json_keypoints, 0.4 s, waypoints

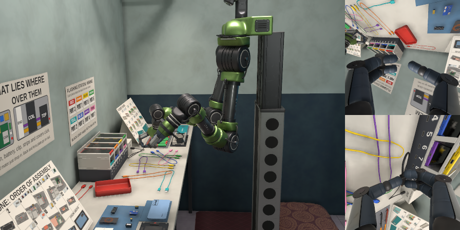R 574 -67 102, 64 -2 -77, 74 29 61, 3, tips 0 -9 127, 12 11 131, -12 10 131. L 422 451 292, 57 -46 -68, 40 88 -26, 20, tips 0 19 129, 12 -17 130, -12 -17 130. Base. Camera 180 1829 735, 11 -97 -23, -99 -11 -3
{"right": {"points": [497.2, -64.7, 193.7, 565.9, -70.1, 94.7, 582.5, -63.5, 108.5], "thumb": [0.0, -9.2, 126.5], "index": [11.5, 10.5, 130.7], "middle": [-11.5, 10.5, 130.6]}, "left": {"points": [354.5, 507.2, 373.6, 430.4, 468.9, 286.6, 414.4, 434.1, 297.0], "thumb": [0.0, 19.3, 129.5], "index": [11.5, -17.4, 130.2], "middle": [-11.5, -17.4, 130.2]}, "base": [0.0, 0.0, 0.000]}

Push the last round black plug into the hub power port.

{"right": {"points": [530.2, -111.3, 181.7, 585.8, -108.9, 75.0, 594.7, -92.4, 81.9], "thumb": [0.0, 3.0, 118.3], "index": [11.5, -1.5, 123.4], "middle": [-11.5, -1.6, 123.3]}, "left": {"points": [354.5, 507.2, 373.6, 430.4, 469.0, 286.5, 414.3, 433.9, 297.1], "thumb": [0.0, 18.6, 129.3], "index": [11.5, -16.9, 130.4], "middle": [-11.5, -17.0, 130.4]}, "base": [0.0, 0.1, 0.000]}
